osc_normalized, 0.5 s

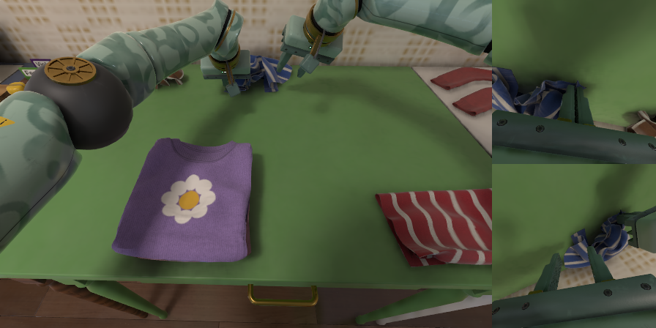R 767 -107 889, 49 23 -84, 0 97 26, 43. L 811 45 817, 50 -1 -87, 0 100 -1, 2. Base. Head 0 50. Camera 244 0 1160, 64 0 -77, 0 -100 0

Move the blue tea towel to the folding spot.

[0.032, 0.033, -0.046, -0.069, -0.014, 0.000, 0.22, -0.011, 0.028, 0.080, -0.066, 0.006, -0.001, 1.00, 0.000, 0.000, 0.000, 0.000, 0.000]
